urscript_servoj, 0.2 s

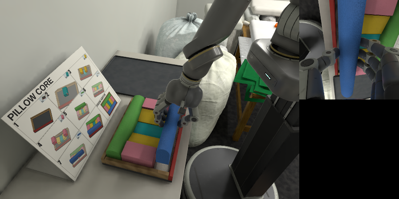R joints -29 27 -8 132 -21 15 54, 476 130 1034, 19 -6 -98, 92 -32 20, 40, tips 0 -34 175, 30 30 178, 0 30 177, -30 30 178. Torso joints 943. Base. Camera 597 624 1572, -6 -74 -66, -100 7 2
servoj([-0.5111, 0.4713, -0.1394, 2.2984, -0.3611, 0.2644, 0.9424])
rq_move(188)
set_thumb([0.000, -0.034, 0.175])
set_index([0.030, 0.030, 0.178])
set_middle([0.000, 0.030, 0.177])
set_ring([-0.030, 0.030, 0.178])
set_torso([0.943])
set_base([0.000, 0.000, 0.0000])

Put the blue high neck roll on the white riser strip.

servoj([-0.4918, 0.5051, -0.1319, 2.3132, -0.3409, 0.1847, 0.9534])
rq_move(213)
set_thumb([0.000, -0.027, 0.173])
set_index([0.030, 0.027, 0.177])
set_middle([0.000, 0.027, 0.177])
set_ring([-0.030, 0.027, 0.177])
